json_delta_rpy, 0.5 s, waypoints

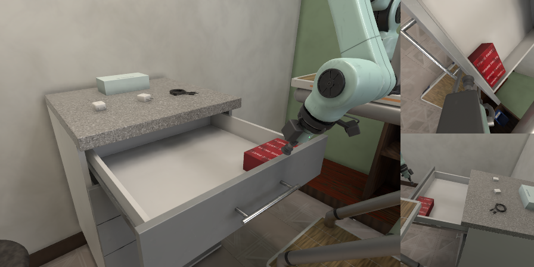R 194 486 131, 49 -3 -87, 80 -36 47, 40. Camera -81 945 393, 73 -56 -40, -61 -79 -1

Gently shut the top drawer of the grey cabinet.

{"arm": {"position": {"x": -9.7, "y": 20.1, "z": -75.0}, "rotation": {"roll": -3.1, "pitch": -12.9, "yaw": 6.3}}}
